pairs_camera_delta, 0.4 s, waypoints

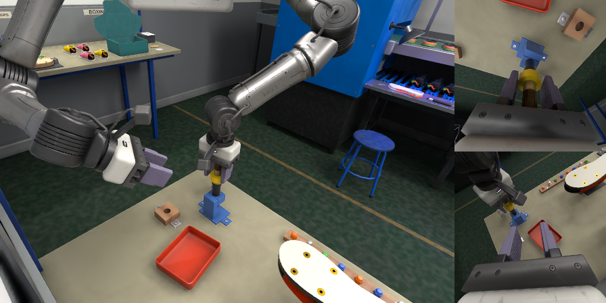R -133 36 526, 71 33 62, 39 55 -74, 36. L -27 57 720, -9 82 56, -86 -35 38, 42. Base. Camera 1430, 8 -82 -56

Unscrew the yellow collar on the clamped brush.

L: position x=+1 y=+0 z=+0 rotation rx=+0.6 ry=-5.6 rz=-3.9 grip=-10 | base forward=+0 left=+0 turn_left=+0.0
